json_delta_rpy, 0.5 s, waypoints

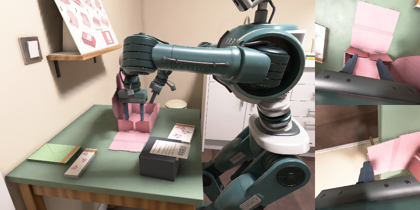R 490 -275 798, 40 4 -91, -10 99 0, 0. L 473 56 851, 0 1 -100, 100 5 0, 56. Base. Camera 186 785 1217, 23 -90 -37, -97 -24 -2

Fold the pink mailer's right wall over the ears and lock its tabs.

{"right": {"position": {"x": 0.8, "y": 18.2, "z": 19.1}, "rotation": {"roll": 21.8, "pitch": 17.0, "yaw": 4.8}}, "left": {"position": {"x": -0.1, "y": -2.7, "z": -16.1}, "rotation": {"roll": -0.7, "pitch": -0.2, "yaw": 0.6}, "grip": 0.50}, "base": {"forward": 0.2, "left": 0.1, "turn_left": 0.0}}
